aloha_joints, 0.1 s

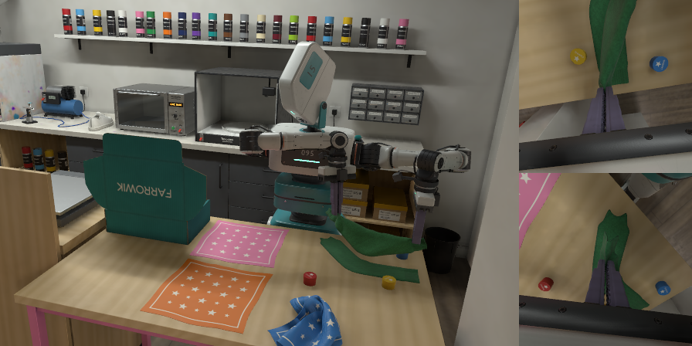R joints 106 -10 -82 100 -83 90 -104, 284 140 149, 14 9 -99, -58 81 -1, 4. L joints 119 72 -106 102 -79 100 -61, 418 405 150, 0 0 -100, -100 0 0, 3. Torso joints 318. Base. Camera 1704 224 747, -92 -24 -32, -27 96 4
[2.085, 1.261, -1.850, 1.775, -1.380, 1.749, -1.059, 0.03, 1.855, -0.169, -1.438, 1.754, -1.445, 1.565, -1.819, 0.04, 0.318, 0.000, 0.000, 0.000]

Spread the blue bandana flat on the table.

[2.074, 1.253, -1.852, 1.772, -1.383, 1.738, -1.057, 0.01, 1.833, -0.156, -1.438, 1.757, -1.463, 1.572, -1.829, 0.05, 0.318, 0.000, 0.000, 0.000]
